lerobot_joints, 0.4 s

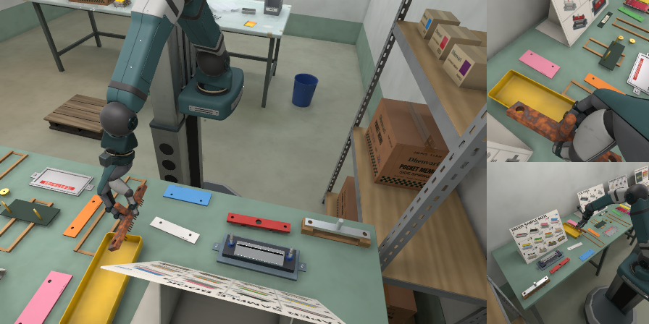R joints 97 31 101 30 88, 21 -581 141, 57 -30 -77, -82 -11 -57, 20, tips 15 29 124, 23 64 125, 5 64 125. Torso joints 667. Base. Camera 354 -946 740, -12 72 -68, 97 22 7
{"j1.pos": 97.2, "j2.pos": 31.2, "j3.pos": 100.9, "j4.pos": 30.2, "j5.pos": 88.2, "grip.pos": 21, "thumb_x.pos": 14.5, "thumb_y.pos": 29.1, "thumb_z.pos": 123.8, "index_x.pos": 23.0, "index_y.pos": 64.2, "index_z.pos": 125.1, "middle_x.pos": 5.4, "middle_y.pos": 64.2, "middle_z.pos": 125.1, "t1.pos": 667.0, "forward.pos": 0.0, "left.pos": 0.0, "turn_left.pos": 0.0}

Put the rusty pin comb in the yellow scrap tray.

{"j1.pos": 96.4, "j2.pos": 43.5, "j3.pos": 79.0, "j4.pos": 39.7, "j5.pos": 88.5, "grip.pos": 5, "thumb_x.pos": 18.1, "thumb_y.pos": 53.4, "thumb_z.pos": 114.7, "index_x.pos": 21.6, "index_y.pos": 51.8, "index_z.pos": 121.0, "middle_x.pos": 5.6, "middle_y.pos": 52.4, "middle_z.pos": 120.4, "t1.pos": 667.2, "forward.pos": -0.2, "left.pos": 0.0, "turn_left.pos": 0.0}
